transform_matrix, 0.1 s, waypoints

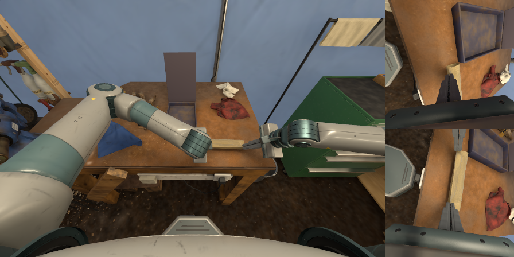R 475 -257 94, 37 30 -88, 92 0 39, 2. L 475 -49 96, 50 -14 -85, 86 0 51, 2. Base. Head 0 50. Camera 132 -2 643, 64 0 -77, 0 -100 0
right matrix: -0.112 0.923 0.369 0.475 0.954 -0.005 0.300 -0.257 0.279 0.386 -0.879 0.094; gripper: 0.002
left matrix: 0.071 0.860 0.505 0.475 0.991 -0.001 -0.136 -0.049 -0.117 0.509 -0.853 0.096; gripper: 0.002
base: 0.000 0.000 0.000
head: 0.001 0.873

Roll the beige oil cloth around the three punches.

right matrix: -0.148 0.895 0.420 0.472 0.942 -0.002 0.335 -0.257 0.301 0.445 -0.843 0.076; gripper: 0.000
left matrix: 0.080 0.819 0.569 0.471 0.991 -0.003 -0.135 -0.049 -0.109 0.574 -0.811 0.077; gripper: 0.000
base: 0.000 -0.001 0.001
head: 0.004 0.873
